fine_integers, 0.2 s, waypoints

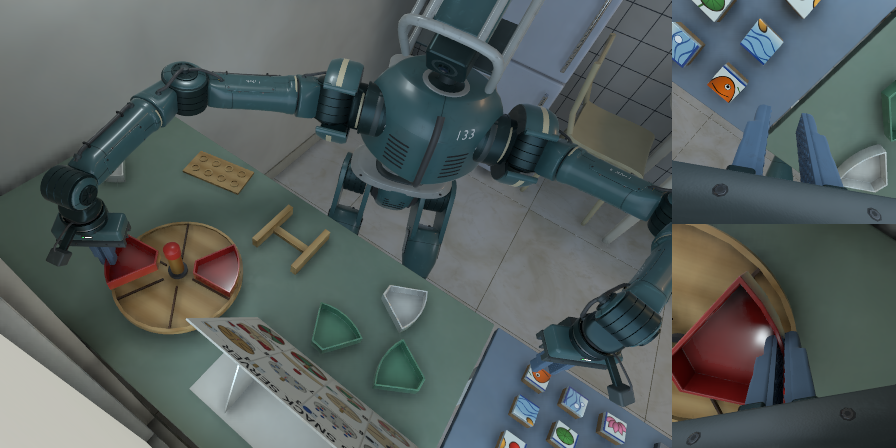R 469 -577 119, 1 -1 -100, 26 -97 1, 4. L 500 277 180, 1 -1 -100, 11 -99 1, 24. Base. Camera 826 -151 870, -61 0 -79, -19 97 14
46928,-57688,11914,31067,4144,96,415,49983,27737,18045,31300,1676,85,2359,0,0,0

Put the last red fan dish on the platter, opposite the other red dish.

46285,-58014,10314,31098,4096,77,15,49972,27740,18053,31299,1674,87,2359,-4,-3,1
